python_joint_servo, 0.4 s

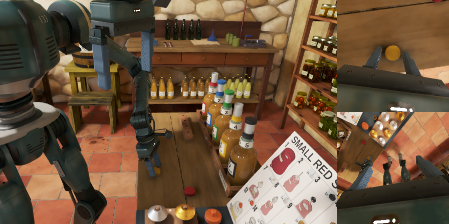R joints 117 13 -97 62 -66 102 -130, 526 -69 508, 0 0 -100, 0 -100 0, 110. L joints 31 48 -72 104 31 -70 76, 392 231 21, 25 7 -96, 25 -97 0, 53. Torso joints 450. Base. Camera 813 -419 655, -44 77 -45, 86 51 3
right.servo_j([2.050, 0.226, -1.691, 1.074, -1.152, 1.783, -2.277])
right.gripper.move(0.110)
left.servo_j([0.547, 0.835, -1.250, 1.823, 0.537, -1.213, 1.332])
left.gripper.move(0.053)
torso.move(0.450)
base.move(0.000, 0.000, 0.000)

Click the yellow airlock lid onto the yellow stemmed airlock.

left.servo_j([0.541, 0.828, -1.252, 1.810, 0.529, -1.203, 1.332])
